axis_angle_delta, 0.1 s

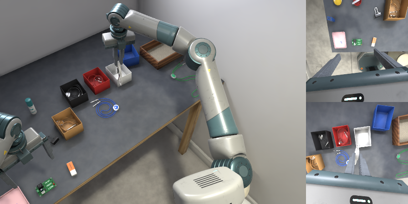R 741 -347 196, 9 -2 -100, -44 -90 -3, 13. L 568 207 201, 0 0 -100, 0 -100 0, 128. Camera 70 247 1056, 37 -49 -79, -74 -66 6

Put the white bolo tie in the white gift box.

right position: 5.4 -2.6 -0.2; rotation: -0.21 -0.29 0.93 11.8; gripper: 1.1
left position: 0.0 0.0 0.0
